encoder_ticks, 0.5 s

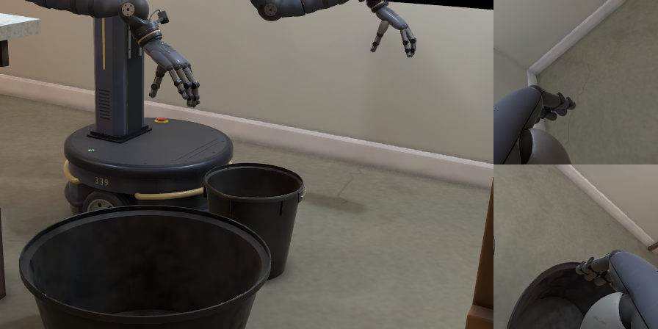R joints -47 53 27 123 46 -48 16, 349 -433 545, 0 0 -100, 100 0 0, 96, tips 15 -12 123, 21 106 124, 4 106 125, -13 107 122, -28 104 102. L joints 31 17 14 76 19 -75 -18, 635 408 563, 0 0 -100, -100 0 0, 96, tips 15 12 123, 21 -106 124, 4 -106 125, -13 -107 122, -28 -104 102. Torso joints 430. Camera 1278 -1957 1007, -41 85 -33, 89 45 5
1513,2647,2360,3447,2572,1507,2225,96,15,-12,123,21,106,124,4,106,125,-13,107,122,-28,104,102,2400,2244,2205,2910,2262,1199,1847,96,15,12,123,21,-106,124,4,-106,125,-13,-107,122,-28,-104,102,430

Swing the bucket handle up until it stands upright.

1541,2679,2301,3450,2570,1512,2208,72,15,6,125,21,88,126,4,92,125,-13,92,122,-27,94,107,2400,2244,2205,2909,2262,1200,1847,96,15,12,123,21,-106,124,4,-106,125,-13,-107,122,-28,-104,102,430
